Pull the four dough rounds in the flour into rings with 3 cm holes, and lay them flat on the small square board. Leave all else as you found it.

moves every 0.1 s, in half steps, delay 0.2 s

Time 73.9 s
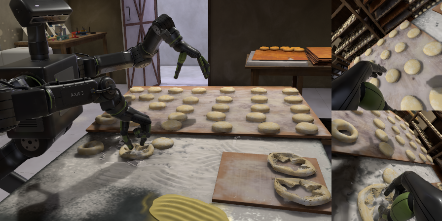C517 R473600486500600500578500562016t515525624i515568625m506543574r490540566l479539559e412544407 L522565569501600500401501510096t515512623i521394624m504394625r487393622l472396602e468555632

R498488501t500500501i500502500
R498480501t500498501i500503501
R498484501
hold
hold
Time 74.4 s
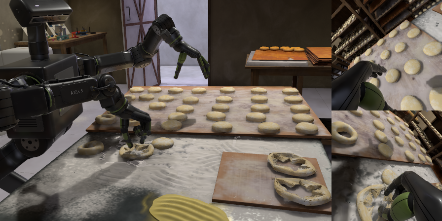C517 R473597486500600500578500562014t515527625i515568625m507543574r490540566l479539560e412544407 L522566569501600500401501510096t515512623i521394624m504394625r487393622l472396602e468555632

hold
R481496486t500491500i500508500
R463496470
R460504470
R469512478
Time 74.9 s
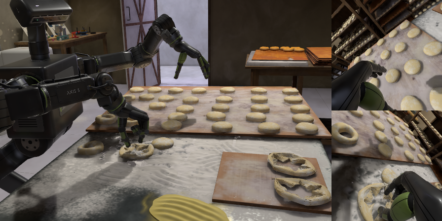C517 R469597483500600500579500562023t515521625i515574626m507543574r490540566l479539560e406546405 L522566569500600500401500510096t515512623i521394624m504394625r487393622l472396602e468555632

R484522488
R495530498
R498528501
R498520501
R498508501
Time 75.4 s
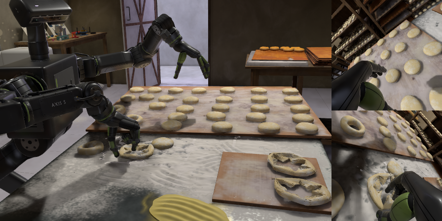C517 R465604480500600500578500562027t515518624i515576626m506543574r490540566l479539560e401551404 L522566569500600500401501510096t515512623i521394624m504394625r487393622l472396602e468555632

hold
Rt500506500i499495500
hold
Ri500494500
Rt500505500i500494500
Rt500505500i500494500
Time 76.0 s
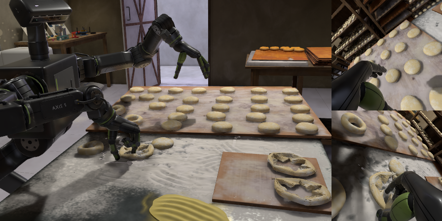C517 R465604480500600500578500562021t515522625i515572626m507543574r490540566l479539560e401551404 L522565569501600500401501510096t515512623i521394624m504394625r487393622l472396602e468555632

Ri500494500
Rt500505500i500493500
Rt501505500i501493500
Rt500506500i501493500
Rt500505500i501492500
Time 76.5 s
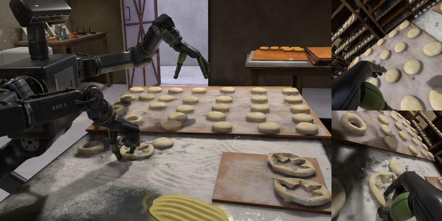C517 R465604480500600500578500562013t515526625i515565626m507543574r490540566l479539560e401551404 L522565569501600500401501510096t515512623i521394624m504394625r487393622l472396602e468555632

Rt500505499i501492499
Rt500506500i501491499
Ri501491499
Rt500505500
Rt500507499i501491498
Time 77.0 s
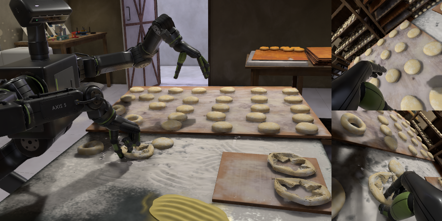C517 R465604480500600500578499562003t515533625i516557627m507543574r490540566l479539560e400551403 L522565569501600500401501510096t515512623i521394624m504394625r487393622l472396602e468555632

Rt500505499i501494499
Rt501508498i502491497m500500498r500501498l500500498
Rm500500497r500500497
Rm500500497l501500497
Rt501510498i501493498m500500497r500500497l501500497
